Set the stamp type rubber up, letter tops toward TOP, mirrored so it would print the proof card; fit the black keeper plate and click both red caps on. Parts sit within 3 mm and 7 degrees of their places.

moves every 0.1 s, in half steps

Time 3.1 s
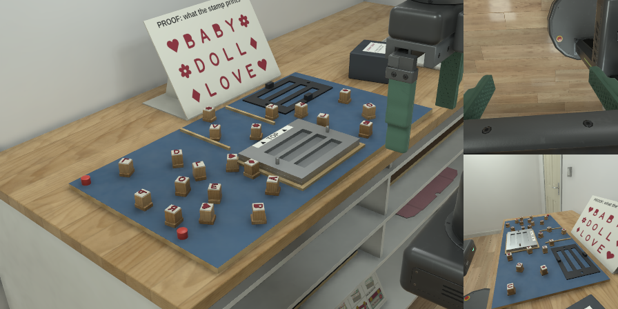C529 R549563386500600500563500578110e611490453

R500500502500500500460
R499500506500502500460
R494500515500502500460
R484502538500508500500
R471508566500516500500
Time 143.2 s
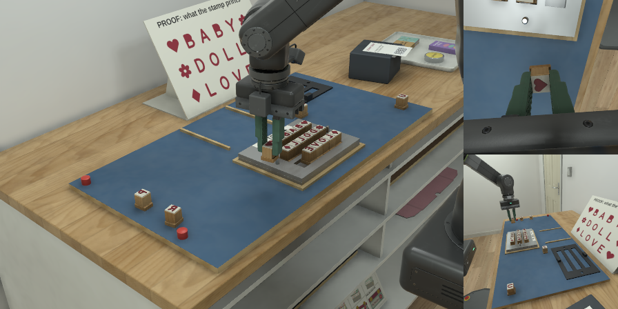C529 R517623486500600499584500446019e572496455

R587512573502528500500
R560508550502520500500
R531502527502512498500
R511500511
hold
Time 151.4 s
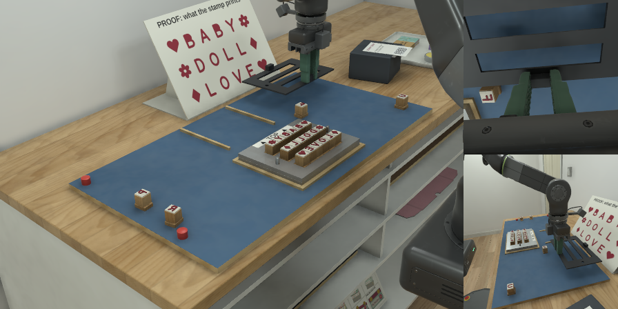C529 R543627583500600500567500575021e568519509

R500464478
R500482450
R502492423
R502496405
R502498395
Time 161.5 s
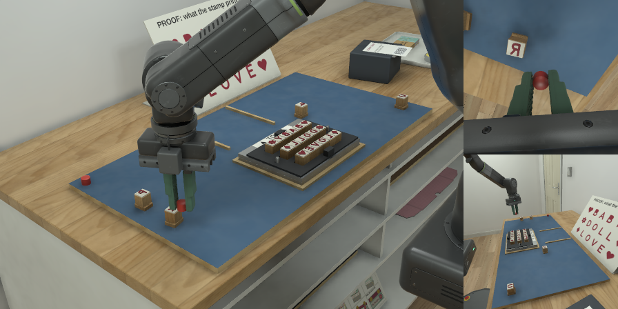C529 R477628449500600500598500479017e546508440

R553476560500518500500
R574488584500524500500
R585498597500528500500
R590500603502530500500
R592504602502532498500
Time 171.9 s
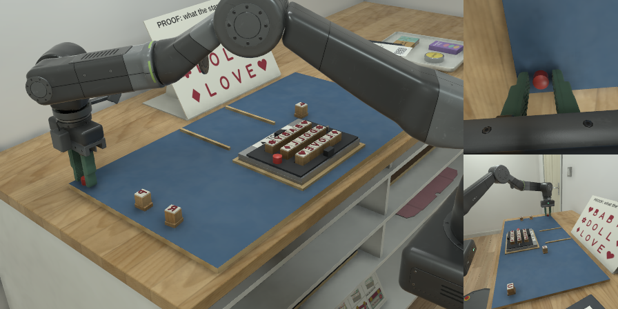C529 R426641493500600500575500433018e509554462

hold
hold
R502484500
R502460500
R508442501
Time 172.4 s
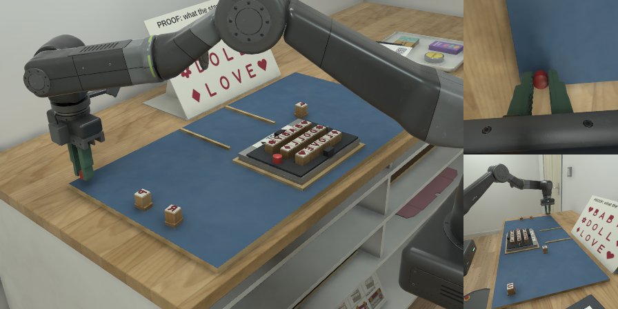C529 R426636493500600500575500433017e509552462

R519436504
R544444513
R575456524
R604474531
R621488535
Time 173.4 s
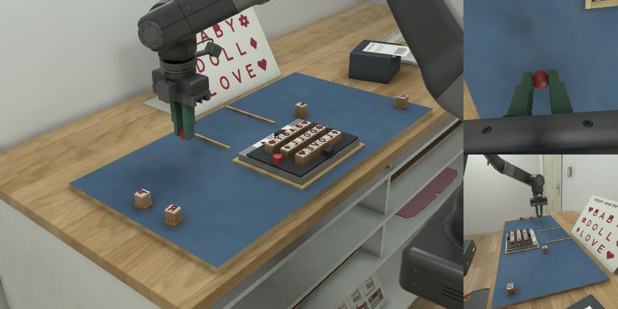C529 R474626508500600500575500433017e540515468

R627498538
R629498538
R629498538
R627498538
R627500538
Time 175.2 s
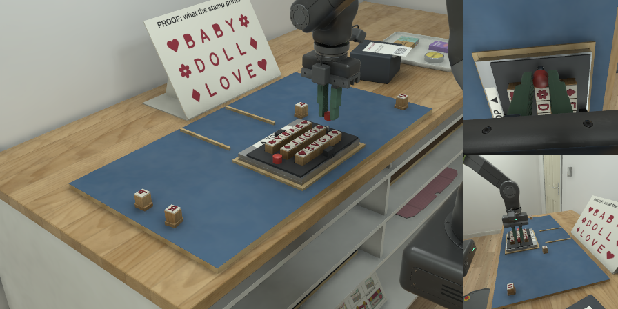C529 R548629530500600500575500433017e576499477

hold
hold
hold
R502506498
R502514498
R502518500
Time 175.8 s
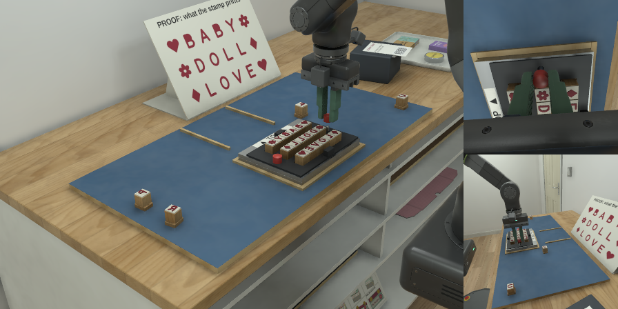C529 R548630530500600500575500433017e575500478

R500516500
R500512498
R502510498
R502508498
R502508500
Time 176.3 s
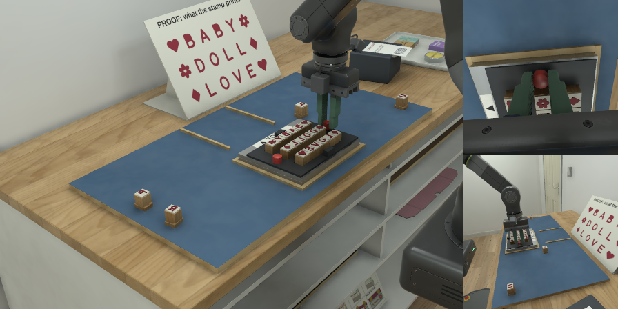C529 R548634530500600500575500433017e573501480

R500508500
R500508500
hold
hold
R502508498
R502510498
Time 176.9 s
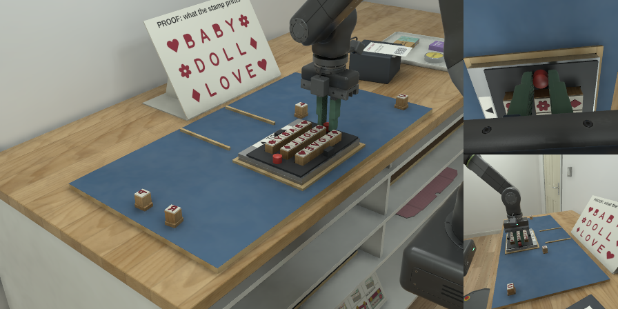C529 R548635530500600500575500433017e572501481

R500512500
R500514500
hold
hold
R500508500
R500502500
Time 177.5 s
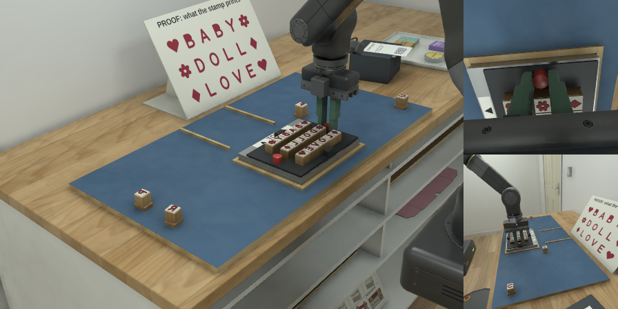C529 R548635530500600500575500433017e572502481

R500498500
R500496500
R500494500
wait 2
R500494500500500500540
R500494500500500500540
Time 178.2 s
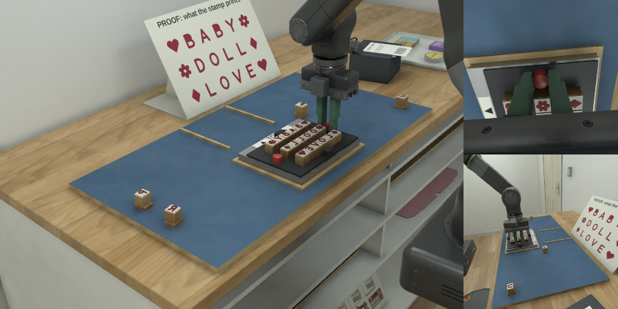C529 R548635530500600500575499433019e572502481

R500494500500500502540
R502496498500500500540
R504500498500500500500
hold
R502484498
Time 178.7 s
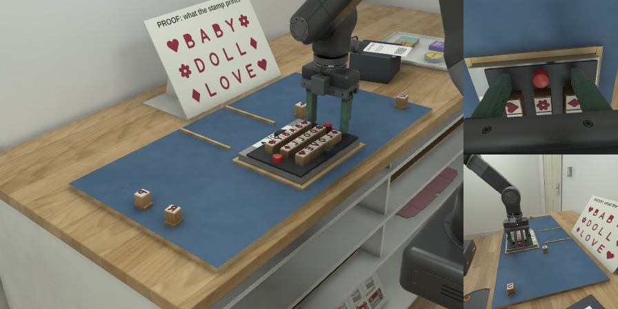C529 R548634530500600500575500433070e572501481

R500456498
R500432498
R500420498
R493420489
R477424470
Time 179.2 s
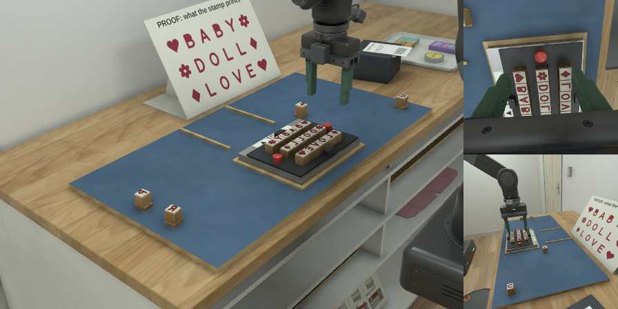C529 R546616528500600500575500433070e581496471

R458434450
R440450430
R433468423
R435484425
R449496441
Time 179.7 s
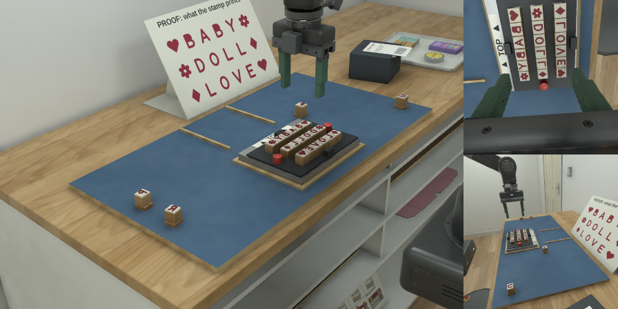C529 R530606511500600500575500434070e585493459

R470500463
R486500483
hold
R500500498
hold
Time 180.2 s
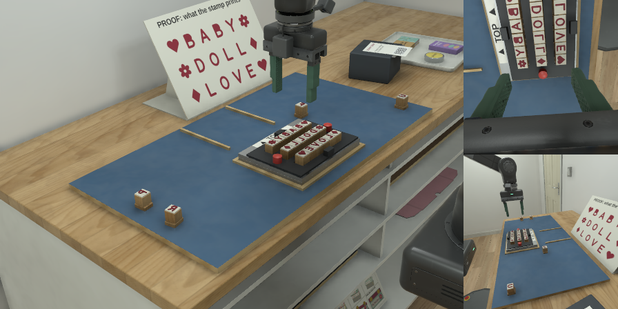C529 R527606507500600500575500433070e584493458

hold
hold
hold
hold
hold
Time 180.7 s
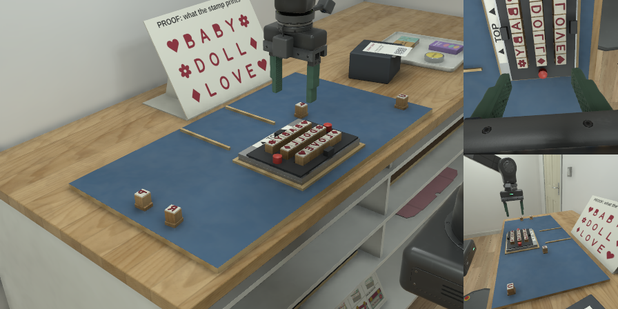C529 R527606507500600500575500433070e584493458

done
